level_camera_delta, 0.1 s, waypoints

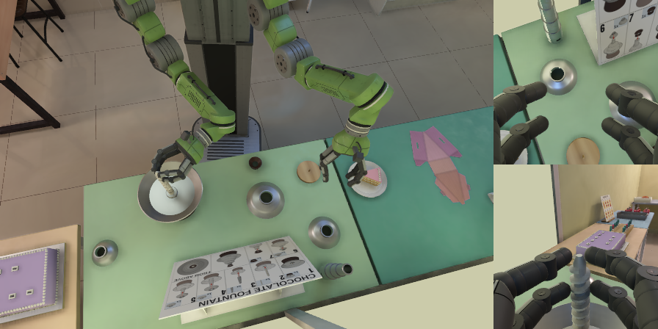R -237 773 306, -71 8 -70, -70 0 72, 10, tips 19 -10 145, 18 16 146, -18 21 147, -18 -13 145. L 283 737 289, -9 87 -49, -98 0 18, 53, tips 18 35 147, 18 -34 147, -18 -34 147, -18 34 146. Base. Camera 1820, 2 92 40, 100 -3 0

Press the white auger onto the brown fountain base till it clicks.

R499500500499500500540t500476501i500520500m500519499r500477501 L500500500500500500501t500500500i500499500m500499500r500501500 B500500500
